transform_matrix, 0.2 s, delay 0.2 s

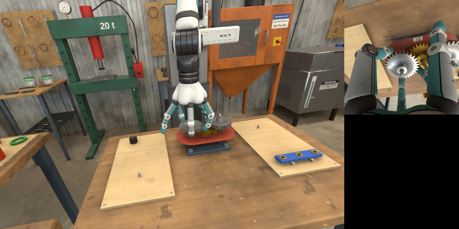R 550 -186 81, 0 0 -100, 94 34 0, 75, tips 0 -45 147, 97 -31 142, 27 37 147, -26 37 147, -89 -29 145. Base. Camera 1002 -324 350, -89 15 -43, 21 97 -8
matrix: -0.341 0.940 0.000 0.550 0.940 0.341 0.002 -0.186 0.002 0.000 -1.000 0.081; gripper: 0.075; thumb: 0.000 -0.045 0.147; index: 0.097 -0.031 0.142; middle: 0.027 0.037 0.147; ring: -0.026 0.037 0.147; little: -0.089 -0.029 0.145
base: 0.000 0.000 0.000

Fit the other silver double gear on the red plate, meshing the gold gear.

matrix: -0.341 0.940 0.000 0.551 0.940 0.341 0.002 -0.187 0.002 0.001 -1.000 0.082; gripper: 0.080; thumb: 0.000 -0.049 0.147; index: 0.099 -0.031 0.141; middle: 0.030 0.041 0.147; ring: -0.029 0.041 0.147; little: -0.091 -0.030 0.144
